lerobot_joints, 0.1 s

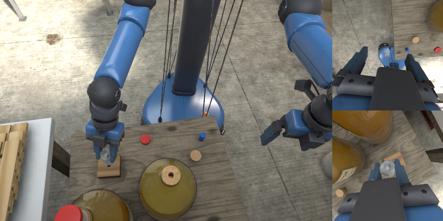R joints 12 12 74 0 -59 -1, 590 -322 183, 43 -8 -90, -19 -98 0, 35. L joints -6 25 82 0 -107 0, 577 165 315, 0 0 -100, -10 -99 0, 94. Torso joints 831. Base. Camera 788 -164 818, -50 3 -87, -2 100 5
{"right_j1.pos": 11.9, "right_j2.pos": 11.7, "right_j3.pos": 73.6, "right_j4.pos": 0.5, "right_j5.pos": -59.3, "right_j6.pos": -1.3, "right_grip.pos": 37, "left_j1.pos": -5.7, "left_j2.pos": 24.8, "left_j3.pos": 82.3, "left_j4.pos": 0.1, "left_j5.pos": -107.3, "left_j6.pos": -0.1, "left_grip.pos": 100, "t1.pos": 830.7, "forward.pos": 0.0, "left.pos": 0.0, "turn_left.pos": 0.0}

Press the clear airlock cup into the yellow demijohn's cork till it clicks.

{"right_j1.pos": 9.5, "right_j2.pos": 11.9, "right_j3.pos": 81.6, "right_j4.pos": 0.7, "right_j5.pos": -67.5, "right_j6.pos": -1.8, "right_grip.pos": 31, "left_j1.pos": -5.7, "left_j2.pos": 24.8, "left_j3.pos": 82.3, "left_j4.pos": 0.1, "left_j5.pos": -107.3, "left_j6.pos": -0.1, "left_grip.pos": 100, "t1.pos": 830.7, "forward.pos": 0.0, "left.pos": 0.1, "turn_left.pos": 0.0}
